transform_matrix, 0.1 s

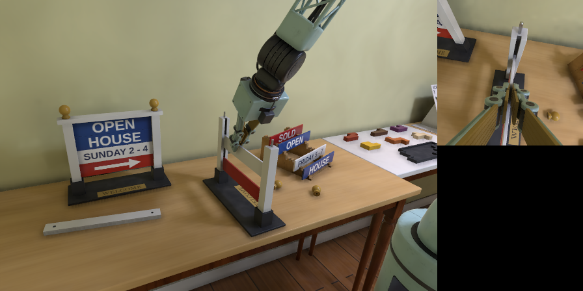R 368 -513 199, 1 -52 -86, -100 -3 1, 4. Base. Camera 809 238 566, -41 -82 -40, -90 43 4
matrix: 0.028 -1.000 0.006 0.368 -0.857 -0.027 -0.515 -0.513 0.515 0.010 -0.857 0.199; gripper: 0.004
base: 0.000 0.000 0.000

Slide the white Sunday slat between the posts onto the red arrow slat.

matrix: 0.028 -1.000 0.009 0.369 -0.858 -0.028 -0.512 -0.512 0.512 0.007 -0.859 0.170; gripper: 0.000
